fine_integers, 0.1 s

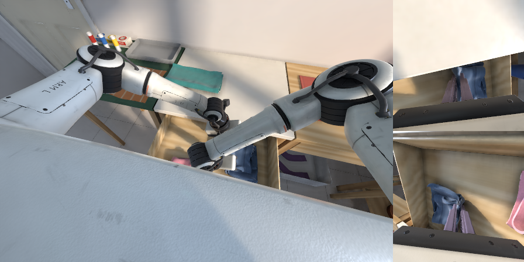R 317 -74 718, 27 -42 -87, 0 90 -43, 10. L 414 -81 718, 5 -43 -90, 0 -90 43, 11. Base. Head 14 60. Camera 134 17 1276, 48 12 -87, 25 -97 0
31738,-7409,71801,-825,27984,-6410,1014,41429,-8064,71803,26929,137,639,1060,0,0,0,2512,10510

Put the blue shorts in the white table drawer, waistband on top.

31629,-8572,71602,-828,28013,-6433,571,41411,-9203,71703,26917,146,643,536,-1,-2,0,2487,10485
